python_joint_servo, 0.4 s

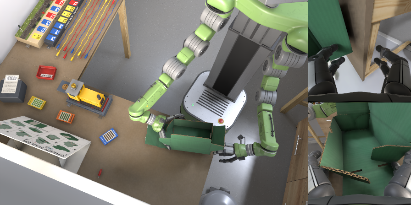R joints 11 42 21 12 117 -135 30, 590 -71 848, -19 93 -30, 98 19 -1, 126, tips 19 -94 132, 18 103 128, -18 89 136, -18 -86 139. L joints 23 -9 43 75 92 -109 -50, 571 173 847, 49 -71 -51, -6 56 -83, 91, tips 18 47 147, 18 -60 146, -18 -47 146, -18 47 147. Torso joints 617. Base. Camera 1019 27 2281, -33 -19 -92, -55 84 2
right.servo_j([0.192, 0.734, 0.372, 0.216, 2.037, -2.351, 0.518])
right.gripper.move(0.126)
right.move_thumb(0.019, -0.094, 0.132)
right.move_index(0.018, 0.103, 0.128)
right.move_middle(-0.018, 0.089, 0.136)
right.move_ring(-0.018, -0.086, 0.139)
left.servo_j([0.396, -0.165, 0.747, 1.302, 1.608, -1.894, -0.865])
left.gripper.move(0.091)
left.move_thumb(0.018, 0.047, 0.147)
left.move_index(0.018, -0.060, 0.146)
left.move_middle(-0.018, -0.047, 0.146)
left.move_ring(-0.018, 0.047, 0.147)
torso.move(0.617)
base.move(0.000, 0.000, 0.000)

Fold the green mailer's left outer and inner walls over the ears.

right.servo_j([0.174, 0.796, 0.285, 0.255, 2.028, -2.381, 0.522])
right.move_thumb(0.019, -0.088, 0.137)
right.move_index(0.018, 0.098, 0.132)
right.move_middle(-0.018, 0.085, 0.139)
right.move_ring(-0.018, -0.078, 0.143)
left.servo_j([0.402, -0.182, 0.761, 1.266, 1.604, -1.856, -0.901])
left.gripper.move(0.081)
left.move_index(0.018, -0.050, 0.147)
torso.move(0.616)
